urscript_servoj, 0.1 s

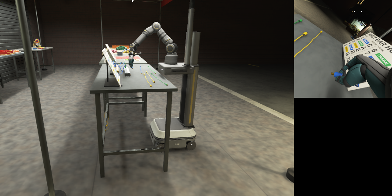R joints 34 35 37 108 -143 -36 83, 482 103 926, -3 12 -99, 44 89 10, 2, tips 14 29 104, 14 49 106, 5 38 53. Torso joints 577. Base. Camera 621 1943 1203, -15 -94 -31, -99 15 2
servoj([0.5968, 0.6186, 0.6406, 1.8838, -2.4903, -0.6222, 1.4430])
rq_move(250)
set_thumb([0.014, 0.029, 0.104])
set_index([0.014, 0.049, 0.106])
set_middle([0.005, 0.038, 0.053])
set_torso([0.577])
set_base([0.000, 0.000, 0.0000])

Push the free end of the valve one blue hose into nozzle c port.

servoj([0.8561, 0.5463, 0.7841, 2.0074, -2.4334, -0.4824, 1.0488])
rq_move(255)
set_thumb([0.016, 0.050, 0.096])
set_index([0.017, 0.028, 0.096])
set_middle([0.005, 0.038, 0.054])
